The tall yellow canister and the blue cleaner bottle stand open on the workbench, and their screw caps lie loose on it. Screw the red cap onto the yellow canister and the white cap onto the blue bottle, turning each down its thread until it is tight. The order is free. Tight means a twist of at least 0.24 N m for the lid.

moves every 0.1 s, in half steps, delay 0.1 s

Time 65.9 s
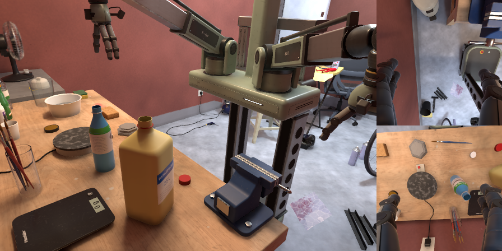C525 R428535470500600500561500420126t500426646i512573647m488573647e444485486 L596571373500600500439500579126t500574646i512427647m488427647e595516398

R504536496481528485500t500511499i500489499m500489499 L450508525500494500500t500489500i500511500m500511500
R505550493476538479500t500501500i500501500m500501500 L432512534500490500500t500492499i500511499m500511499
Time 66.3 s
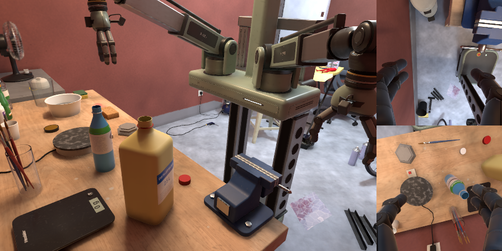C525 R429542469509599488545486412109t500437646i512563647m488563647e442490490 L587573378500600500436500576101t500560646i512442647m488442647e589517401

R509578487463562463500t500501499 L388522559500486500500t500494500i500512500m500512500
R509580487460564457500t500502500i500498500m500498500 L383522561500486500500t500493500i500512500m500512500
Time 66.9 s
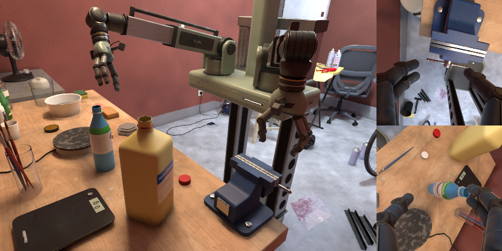C525 R431563463525581447479451415090t500447647i512554648m488554648e437516508 L556580393500600500427500568071t500548646i512460647m488460647e565523415

R498574487462560447500i500505499m500505499 L379524559500488500500t500491500
R497574486462560447500 L379524559501488502500t500499500i500503500m500503500
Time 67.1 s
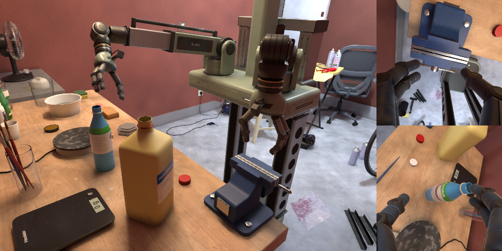C525 R432570462526570434456447427102t500440646i512559647m488559647e437527514 L546582398501600500424501565063t500543646i512462647m488462647e557525420

R495572487463558445500 L379526559501488502500t500491499i500509499m500509499
R494572488463556445500 L380528560501488502500t500496500i500503500m500503500
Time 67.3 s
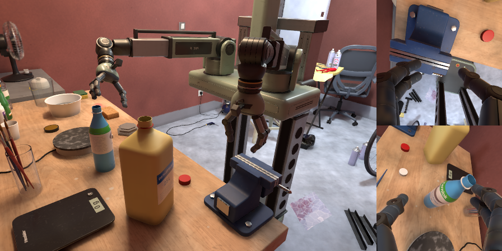C525 R431576460523558422435449443104t500439646i512560647m488560647e438538519 L535584403501600500422501562060t500541646i512464647m488464647e548527424

R493570490465554444500 L380530560501488502500t500488498i500508499m500508499
R493566490465550444500 L383534561501486502500t500501500i500496500m500496500
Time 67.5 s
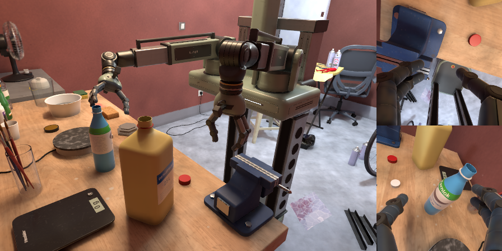C525 R431582459518545412419457461104t500439646i512560647m488560647e441550523 L524587408501600500420500559051t500536645i512468646m488468646e540529428

R493562490467544447500 L385536560499486503500
R491556491469540453500 L386540562498484501500
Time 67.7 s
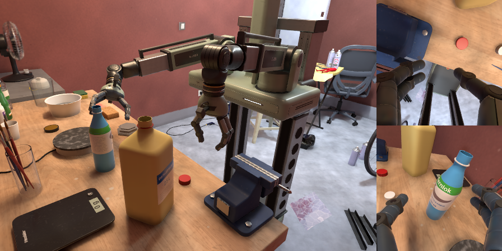C525 R430588458511533406407469479104t500439646i512560647m488560647e444561526 L513590414501600500417500556048t500533645i512468646m488468646e531532432

R492548493473534460500 L388544563500484500500
R495540494477528467500 L391548564501484502500
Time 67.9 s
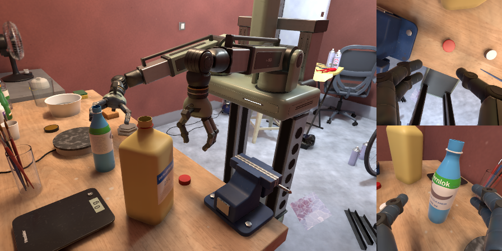C525 R429593457503523403402482492104t500439646i512560647m488560647e447570527 L503594419501600499414501552055t500537645i512465646m488465646e523534436

R496532496482522473500 L397550563501484502500
R496524496485516479500 L405550559501484502500
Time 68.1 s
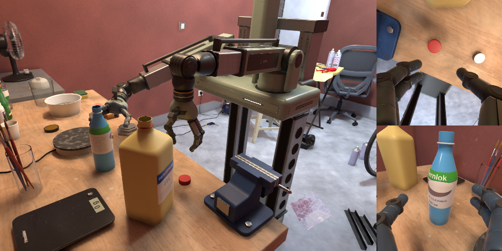C525 R428596456497516401400491502104t500439646i512560647m488560647e450577528 L493598425501600500412501547056t500537645i512464646m488464646e514538440

R496516497490510485500 L414548557501484502500
L423544552501484502500
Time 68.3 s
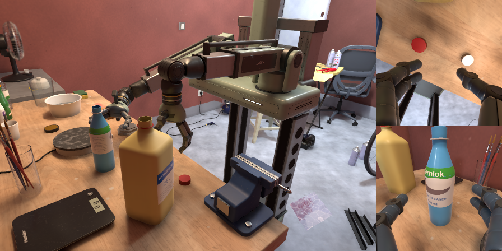C525 R427598456493512401400498506104t500439646i512560647m488560647e452581528 L485603430501600500410501543056t500537645i512464646m488464646e506542444

L436538546501486502500
R503498501500502500500 L446532539500488500500
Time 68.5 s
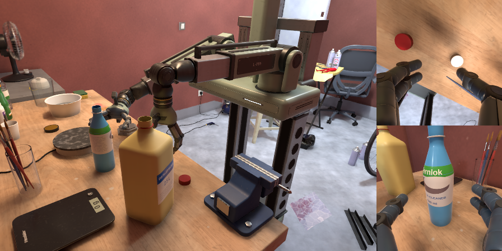C525 R427599456492511401400500508104t500439646i512560647m488560647e452583527 L478607435500600500408500538056t500537645i512464646m488464646e500545447

L455524531500492500500
L466518526500494500500
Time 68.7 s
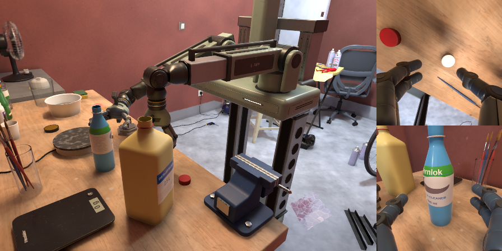C525 R427599456492511401400500508104t500439646i512560647m488560647e452583527 L473610438501600500406501535056t500537645i512464646m488464646e496548450

L478512518499496503500
hold
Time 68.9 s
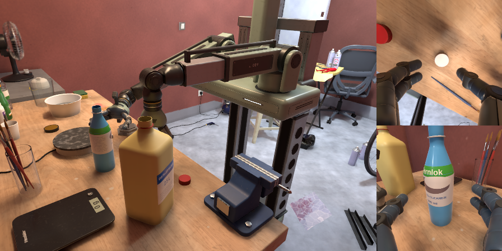C525 R427599456492511401400500508104t500439646i512560647m488560647e453583528 L470612440501600500406501534056t500537645i512464646m488464646e492549452

hold
hold
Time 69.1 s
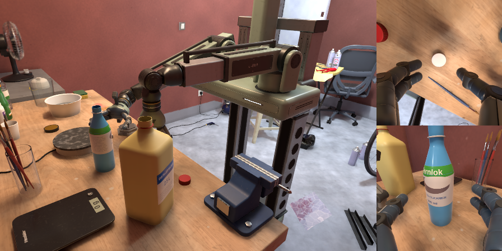C525 R427599456492511401400500508104t500439646i512560647m488560647e453583528 L470612441500600500406500533056t500537645i512464646m488464646e492550453

L500498500
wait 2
R500496500 L500496500
hold
L500496500
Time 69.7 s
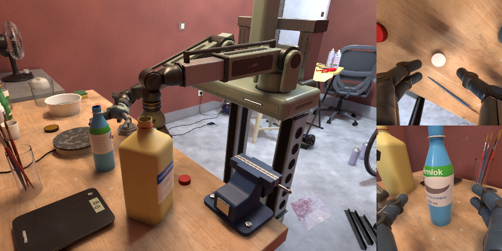C525 R427599456492511401400500508104t500439646i512560647m488560647e453583528 L469612441500600500406500533056t500537645i512464646m488464646e492550453

hold
hold
R500502482t500506500i500495500m500495500 L502514499t500495500i500505500m500505500
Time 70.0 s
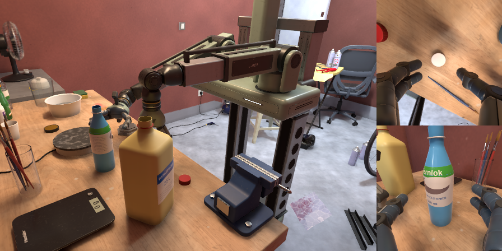C525 R427599456492511401400500508104t500439646i512560647m488560647e453583528 L469612441500600500406500533056t500537645i512464646m488464646e492550453

R500506464 L501530497t500494499i500504500m500504500
R497508445i500495500m500495500 L501546497t500496500
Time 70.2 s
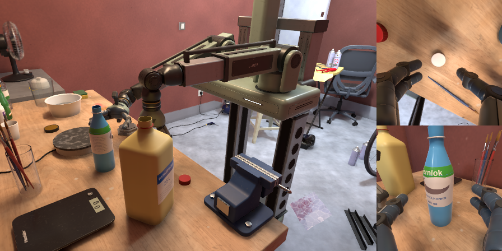C525 R427599455492511401400500508103t500440646i512559647m488559647e453583527 L469612441500600500406500533055t500537645i512465646m488465646e492550453

R497508437i500497500m500497500 L501552497t500493499i500505500m500505500
R495506437i500498500m500498500 L502550499t500486497i500511498m500511498
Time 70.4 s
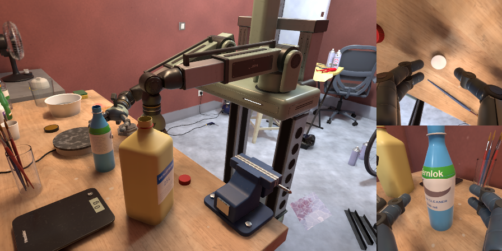C525 R427600451492511401400500508095t500444646i512556647m488556647e452584523 L469616440500600500406500533048t500532645i512468646m488468646e492553453

R498504443t500499500i500498500m500498500 L502546499t500497500i500503500m500503500
R497502454t500506501i500492501m500492501 L500536500t500504501i500498500m500498500
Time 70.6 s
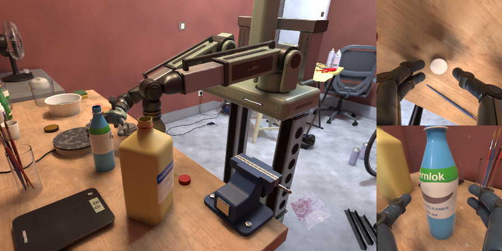C525 R427601445492511401400500508093t500445646i512554647m488554647e451585518 L470621440500600500406500533039t500528644i512471646m488471646e492557453

R498502465t500502500i500497500m500497500 L500526500i500495501m500495501
R498500479t500501500i500501500m500501500 L500514500i500496501m500496501
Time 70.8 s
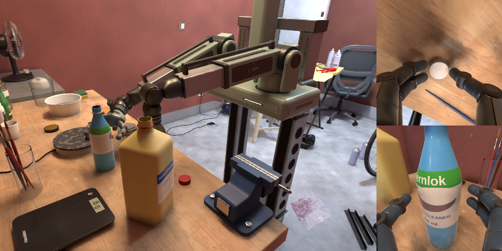C525 R427601440492511401400500508091t500445646i512553647m488553647e451585514 L470625440500600500406500533037t500527644i512473646m488473646e491560453

Rt500498499
hold
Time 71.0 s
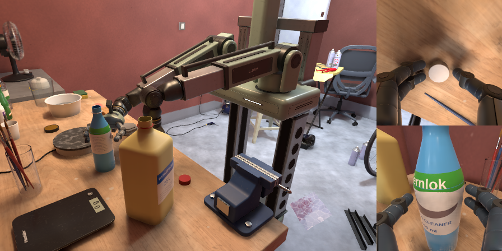C525 R426601438492511401400500508086t500447646i512551647m488551647e450586512 L470627440500600500406500533044t500531645i512470646m488470646e491562453

hold
hold
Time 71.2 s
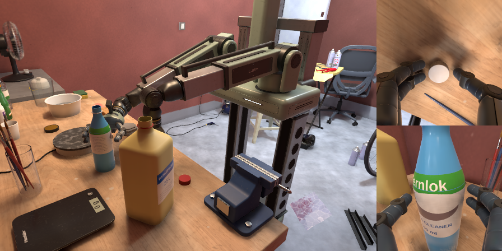C525 R426601438492511401400500508091t500446645i512553647m488553647e450586512 L470627440500600500406500533045t500531645i512470646m488470646e491562453

Rt500508500i500494500m500494500 Lt500495500i500505500m500504500
Rt500514500i500488500m500488500 L500498500m500505500
hold
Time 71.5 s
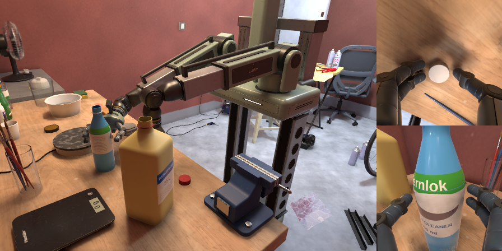C525 R426601438492511401400500508085t500449645i512551647m488551647e450586512 L470627440500600500406500533042t500530645i512471647m488471646e491562453

Ri500488500m500488500 L500498500t500495500i500505500m500505500
Ri500488500m500488500 Lt500496500i500505500m500505500
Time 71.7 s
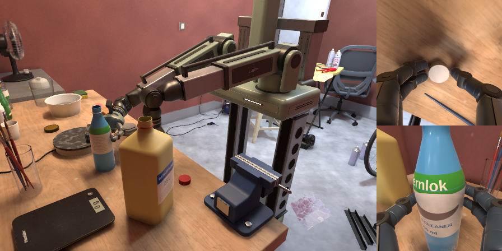C525 R426601438492511401400500508068t500458645i512543647m488543647e450586512 L470627440500600500406500533036t500527645i512474646m488474646e491562453

Rt500497500i500489500m500488500 L503494501t500496500i500505500
Rt500501500i500496499m500496499 L504478500500498500500t500496500i500505500m500505500
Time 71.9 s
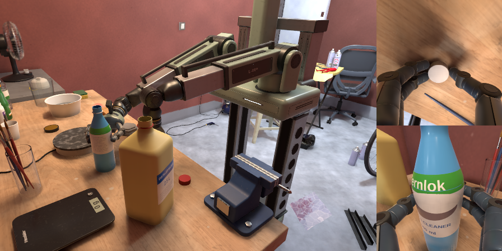C525 R426601438492511401400500508065t500457646i512538647m488539647e450586512 L470627440500600500406500533030t500524645i512477646m488477646e491562453

Rt500514499i500493499m500493499 L510458497500496500500t500498500i500505500m500505500
Rt500525496i500489497m500489497 L529442492500490500500t500499500i500501500m500501500
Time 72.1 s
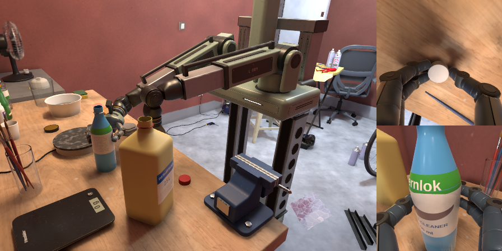C525 R426601438492511401400500508065t500454645i512536647m488536647e450586512 L470625440500600500405500532028t500523646i512479647m488478647e492561453

R503496501t500523496i500488498m500488498 L550432488502482499500t500491497i500506498m500506498
R505480502t500526494i500480496m500480496 L563416488502476499500t500482493i500512495m500512495
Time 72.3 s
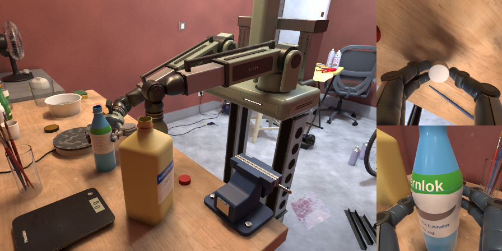C525 R426601438492511401400500508062t500458645i512537646m488538646e450586512 L473620439500600500404500529028t500524646i512479647m488478647e493557452

R513462504i500478496m500478496 L562398494500472500500t500476489i500517493m500518493
R533454512t500524495 L541380506500472500500
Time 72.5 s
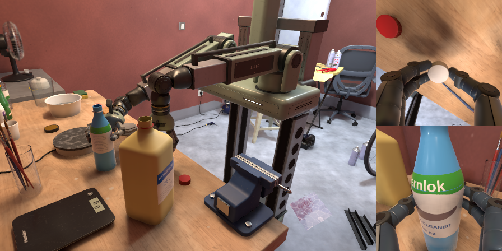C525 R427600438492511401400500508061t500460645i512538646m488538646e451585512 L478612438500600500402500522024t500521645i512480646m488479646e498552452

R555458519 L516372519499476498500t500478491i500517494
R565466523 L487370531501482497500m500518494
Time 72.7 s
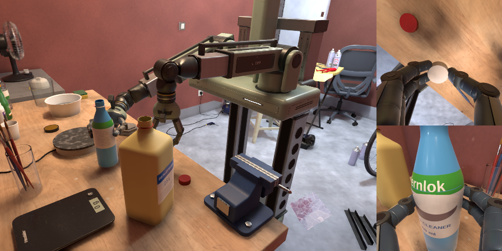C525 R430596439492511401400500508061t500459645i512537646m488538646e453581513 L482601439499600500401499513023t500520644i512481646m488479646e503543452

R563476522 L466372539501486497500
R554484518 L448378544500490500500
